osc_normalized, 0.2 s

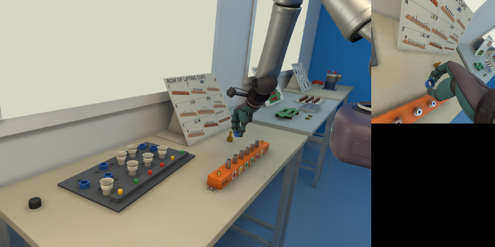R 473 -208 98, 0 0 -100, 71 -70 0, 20, tips 15 31 124, 24 67 126, 7 65 125, -10 43 56, -22 42 51. Base. Camera 129 728 418, 51 -81 -29, -84 -55 6

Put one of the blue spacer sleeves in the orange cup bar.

[-0.182, -0.171, 0.001, -0.006, 0.002, 0.031, 0.90, 0.000, 0.000, 0.000, 0.000, 0.000, 0.000, 0.000, 0.000, 0.000, 0.000, 0.000, 0.000, 0.000, 0.000, 0.000, 0.000, 0.000, 0.000]
